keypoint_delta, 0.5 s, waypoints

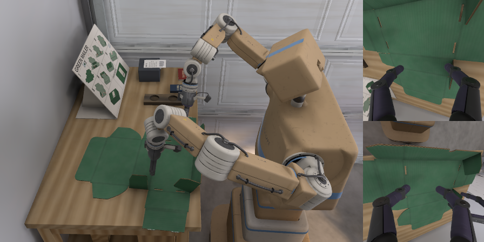R 18 884 952, -12 93 -34, -8 -35 -93, 55, tips 0 -37 146, 0 35 147. L -90 906 797, -8 94 33, -11 32 -94, 89, tips 0 54 146, 0 -51 147. Base. Camera 1825, 1 67 74, 100 -1 0

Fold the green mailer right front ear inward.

R588528599505458380508431443t500506500i500496500 L557561571470474427467543429t500499500i500500500 B500500500
